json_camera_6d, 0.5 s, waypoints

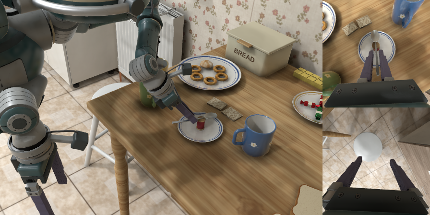R -207 178 672, 6 76 65, -1 65 -76, 80. L 87 26 978, 57 54 62, 25 61 -75, 15. Camera 1438, 2 -78 -62
{"right": {"position": [-0.207, 0.178, 0.672], "rotation": [0.998, -0.039, -0.051, -0.013, 0.651, -0.759], "gripper": 0.080}, "left": {"position": [0.087, 0.026, 0.978], "rotation": [0.783, -0.585, -0.212, 0.249, 0.607, -0.754], "gripper": 0.015}}

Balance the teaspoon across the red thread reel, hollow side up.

{"right": {"position": [-0.208, 0.178, 0.672], "rotation": [0.998, -0.039, -0.051, -0.013, 0.651, -0.759], "gripper": 0.080}, "left": {"position": [0.083, 0.011, 0.964], "rotation": [0.783, -0.585, -0.212, 0.249, 0.607, -0.755], "gripper": 0.056}}
